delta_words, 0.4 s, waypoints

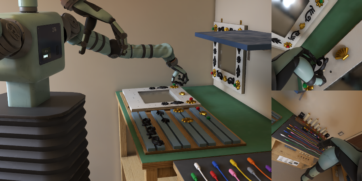R -79 101 787, 0 100 0, 98 0 -21, 81, tips 13 -10 103, 18 89 104, 3 90 105. L 221 432 1809, -14 99 4, -97 -13 -23, 17, tips 14 -19 91, 15 -58 92, 5 -38 53. Base. Camera 495, -1 24 97, 100 3 0

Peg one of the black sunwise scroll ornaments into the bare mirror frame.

R left 2 up 1 away 1 L left 7 down 21 away 2 ccw 12 tipright 11 close 15t501491497i501510496m500500500 B500500500
